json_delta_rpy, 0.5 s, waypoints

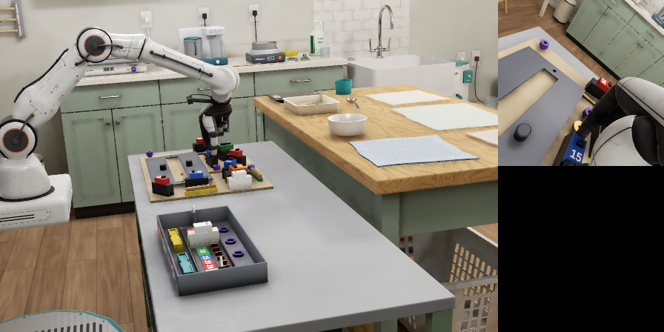R 665 165 66, 0 0 -100, -10 99 0, 19, tips 22 38 176, 22 96 178, 9 61 97, -14 57 87, -30 57 78. Base. Camera 334 -1938 605, 21 94 -27, 97 -23 -5

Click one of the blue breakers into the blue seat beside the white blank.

{"arm": {"position": {"x": -2.1, "y": -10.2, "z": 41.7}, "rotation": {"roll": -0.1, "pitch": 0.1, "yaw": -1.5}, "grip": 0.03, "thumb": {"thumb_x": 0.9, "thumb_y": 14.6, "thumb_z": -3.7}, "index": {"index_x": 1.7, "index_y": -13.4, "index_z": -3.3}, "middle": {"middle_x": 0.0, "middle_y": 0.5, "middle_z": -6.3}, "ring": {"ring_x": -0.5, "ring_y": 1.6, "ring_z": -6.1}, "little": {"little_x": -0.4, "little_y": 1.7, "little_z": -4.8}}}
